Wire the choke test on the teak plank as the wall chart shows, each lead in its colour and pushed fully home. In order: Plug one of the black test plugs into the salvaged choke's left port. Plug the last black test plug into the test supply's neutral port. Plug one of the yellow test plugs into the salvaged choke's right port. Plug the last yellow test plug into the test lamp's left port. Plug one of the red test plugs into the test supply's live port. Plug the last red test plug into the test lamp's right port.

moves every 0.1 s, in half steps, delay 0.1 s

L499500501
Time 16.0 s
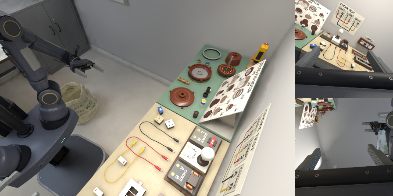C552 R388654283555507583417500555110e313591263 L421651414582507444452457424110e351582409

B500502500
R499498501 B501507499
B502513498
B504520497
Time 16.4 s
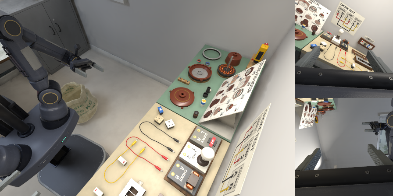C552 R388654284555507583417500555110e313591264 L422651415582507444452457424110e352582410

B505527496
B506534495
B507540494
B508547493
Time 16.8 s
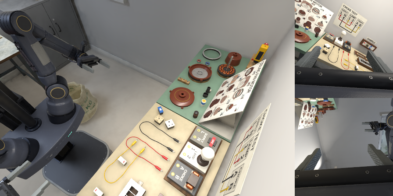C552 R395654293556507582417500556110e319591273 L431651423582507443451457424110e359582418

B509551492
B510556491
B511560491
B512563490
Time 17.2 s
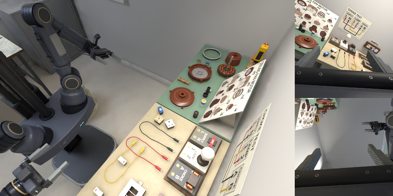C552 R407654310558507581419500558110e330591291 L446651439580507441449457426110e374582435

B512568490
B512571489
B513572489
B513573489
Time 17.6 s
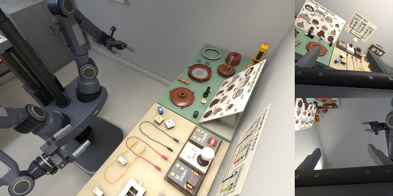C552 R424654331561507579421500561110e345591313 L467651459578507438446457427110e394582456

B513573489
B513574489
B513571489
B513571489
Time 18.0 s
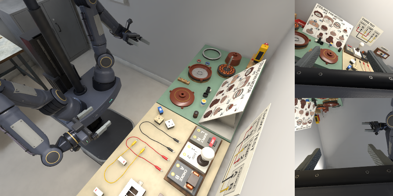C552 R442654353563507577423500563110e363591338 L489651479576507436444457429110e416582479

B513570489
B512566490
L499498499 B511562491
B510558491
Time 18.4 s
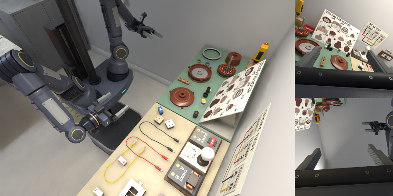C552 R460654372566507575425500566110e381591360 L511651497574507433442457431110e438582499

B510553492
B509549492
B508544493
B506537494
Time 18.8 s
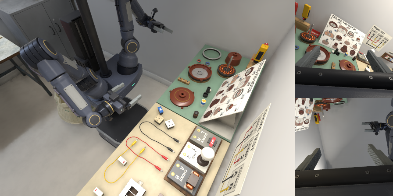C552 R474654387567507574426500567110e395591377 L528651510573507432440457432110e455582515

B505531496
B504525497
B503518497
B502510498
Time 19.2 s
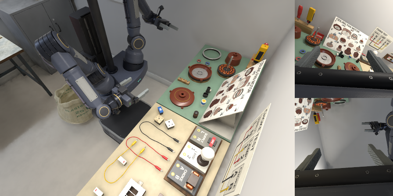C552 R482654395568507573427500568110e404591387 L537651518572507431440457433110e466582524

hold
hold
hold
hold
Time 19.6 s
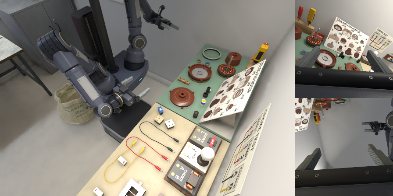C552 R482654396568507573427500569110e405591389 L538651518572507430439457433110e468582526

hold
R510510496500504514483
R520522489498508530466
R532538478495516549500
R539550465493524565460
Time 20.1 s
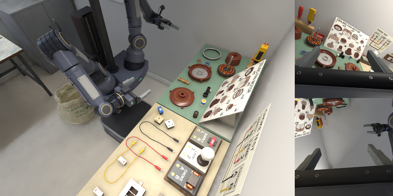C552 R485657394569517570430490571096e405590391 L538651518572507431439457433110e468582526

R542560451490534571471
R538564438486542566469
R537572423482550562500
R536576410478556555480
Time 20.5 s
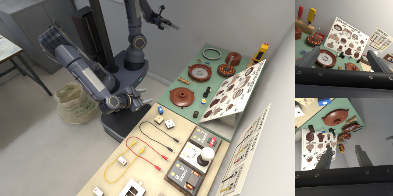C552 R493668385567552553457469585046e407589393 L538651518572507431439457433110e468582526

R539582399474564545500
R540584392470568532500
R547584385466572516500
R552574386463570502500
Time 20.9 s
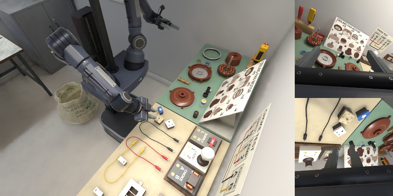C552 R501685364560579513508478597026e416590390 L538651518572507431439457433110e468582526

R554562398465564489500
R554552412468556481500
R538534438476542478500
R526518464485528481500e521538458
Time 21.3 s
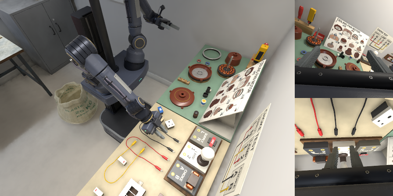C552 R513699342559574467550499586026e432596383 L538651518572507431439457433110e468582526

R513504485492512489500
R503500497496504496500
hold
hold
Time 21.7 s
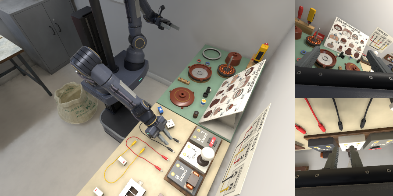C552 R517701337560565454561500579026e435602378 L538651518572507431439457433110e468582526

R499500501
hold
R503512497
R509536489500498500500
R512554483
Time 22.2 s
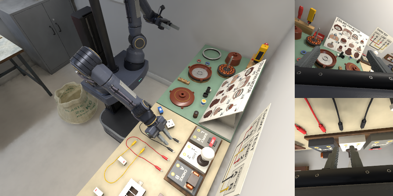C552 R517702337560565454561500579026e435602377 L538651518572507431439457433110e468582526

R510558485500498500500
R509552492500498500500
R503542494500498500500
R500532497
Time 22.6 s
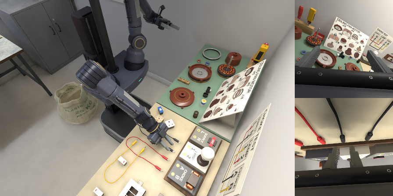C552 R520714334561566455560500580026e439612369 L538651518572507431439457433110e468582526

R500522500
R499510501
R499504501
hold
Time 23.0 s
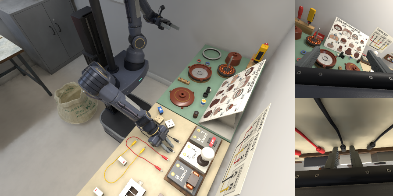C552 R520719333561566455559500581026e440617365 L538651518572507431439457433110e468582526

hold
R499498501500500500474
hold
hold
hold
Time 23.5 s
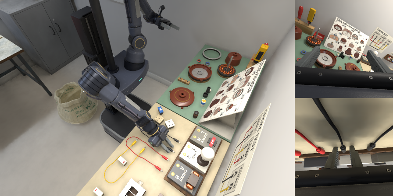C552 R520719334561566455559500581025e440617365 L538651518572507431439457433110e468582526

hold
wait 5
R497496500
hold
hold
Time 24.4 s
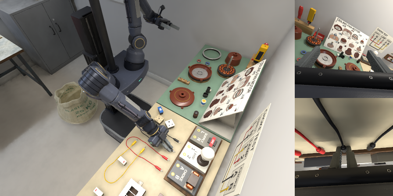C552 R520719333561566455559500581011e440616365 L538651518572507431439457433110e468582526

hold
R496472510
R494442520
R492412530
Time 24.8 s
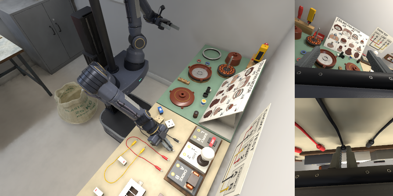C552 R519715335561565455559500581011e439615366 L538651518572507431439457433110e468582526

R489396535499500501500
R489404535497500506500
R491422534497500508500
R491432531498500510500
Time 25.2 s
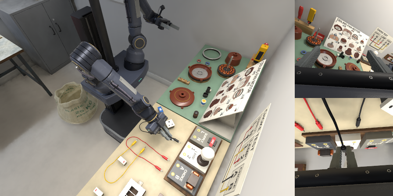C552 R518696342559566455559502581011e435599381 L538651518572507431439457433110e468582526

R491444525498500510500
R494458520497500508500
R497476514497500508500
R497480511497500508500
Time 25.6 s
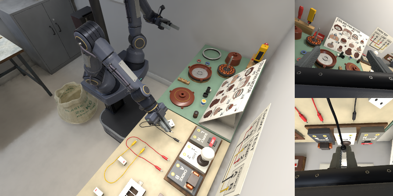C552 R516686347555569454558507581011e437589401 L538651518572507431439457433110e468582526

R498474510496500507500e569500623
R497466511494500508500e559510616
R496470510494500508500e544514594
R493474510496500507500e531516576
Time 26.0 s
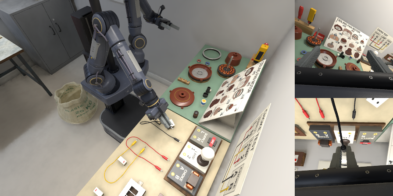C552 R516680349551572452557513581011e449589424 L538651518572507431439457433110e468582526

R493474510496500507500e522514560
R496470513496500513500e517516561
R494444525488496531500
R488412539481490552500
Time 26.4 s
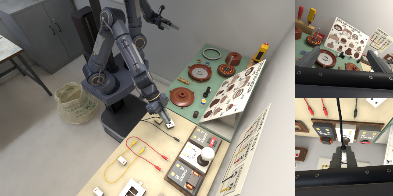C552 R516674352545574450555520581011e454592438 L538651518572507431439457433110e468582526

R488396539473486567500
R490398527472480574500
R496418501475474575500
R500432480476470573500
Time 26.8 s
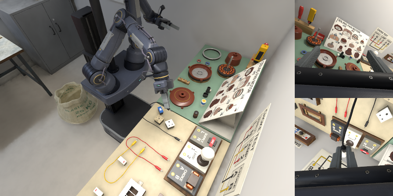C552 R514653359515578440526556579011e464605461 L538651519572507431439457433110e468582526

R505454462479464570500
R509472449483458569500
R511492434486454566500
R514512425488448565500
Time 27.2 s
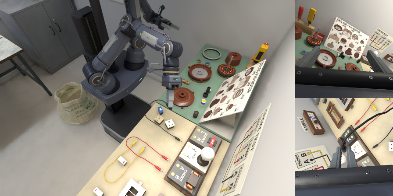C552 R516645348492570429464565567011e473610452 L538651519572507431439457433110e468582526

R516536418490446559500
R516554415495442555500
R516572413499438554500
R517586414503436552500
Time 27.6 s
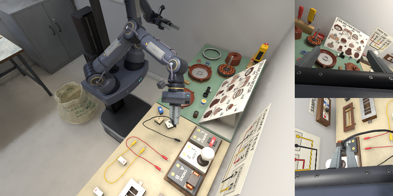C552 R520656331495564423418541539011e477611439 L538651519572507431439457433110e468582526

R517594423509434547500
R518600432512432544500
R515604447515438536500
R515606458516446529500
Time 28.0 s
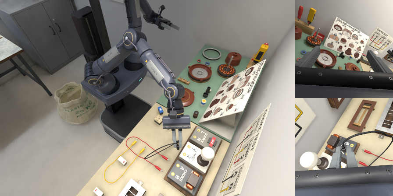C552 R523674317506569428401512502011e478611424 L538651518572507430439457433110e468582526

R510600470512462519500
R507586485507480510500
R504568496
R501554499
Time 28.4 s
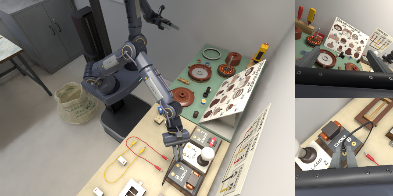C552 R526694312513575435402499480011e478615408 L538651518572507431439457433110e468582526

R499540499
R499526499
R497512500
hold
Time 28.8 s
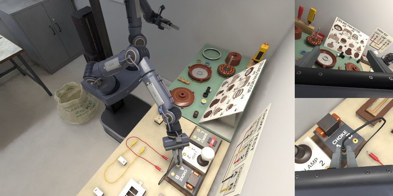C552 R526702311513575435402500480011e481620407 L538651518572507431439457433110e468582526

hold
hold
hold
hold
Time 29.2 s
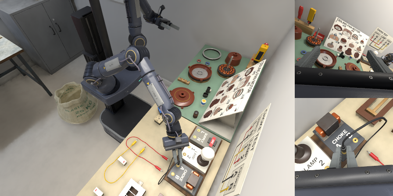C552 R526702311513575435402500480011e481620407 L538651518572507431439457433110e468582526

hold
hold
hold
R500500500
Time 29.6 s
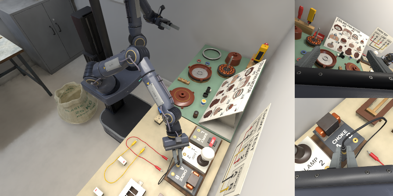C552 R526702311513575435402500480011e481620407 L538651518572507431439457433110e468582526

R500504500
R500508500
R497508500
R497508500
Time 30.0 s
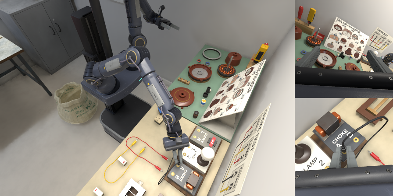C552 R526703311513575435402500480011e481621407 L538651518572507431439457433110e468582526

R497508500
R499510501
R499510501
R499512501
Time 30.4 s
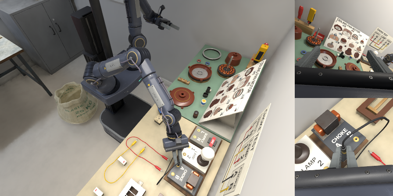C552 R526705311513575435402500480011e482622406 L538651518572507431439457433110e468582526

R499512501
R499512501
R499514501
R499516501
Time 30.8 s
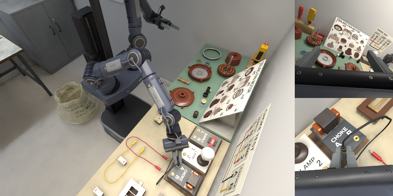C552 R526706311513575435402499480011e483623407 L538651518572507431439457433110e468582526

R499518501
R499520501
R499520501
R499500499500500500500
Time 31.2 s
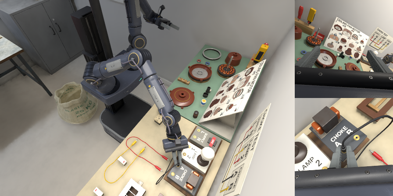C552 R526708311513574434402500480011e483624407 L538651519572507431439457433110e468582526

R499500501503500500500
hold
hold
hold
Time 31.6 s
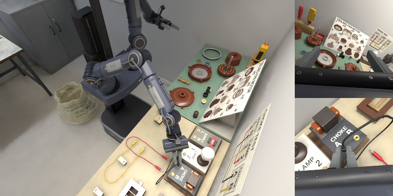C552 R526708311513575435402500480011e483624406 L538651518572507431439457433110e468582526

hold
R499500501501500499514
R499500501503500500513
hold
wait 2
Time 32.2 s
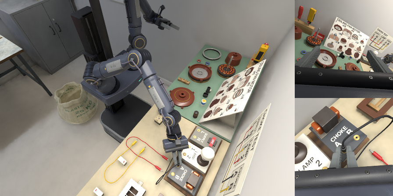C552 R526708311513575435402500480011e483623406 L538651518572507431439457433110e468582526

hold
hold
hold
R499496501
R496482513
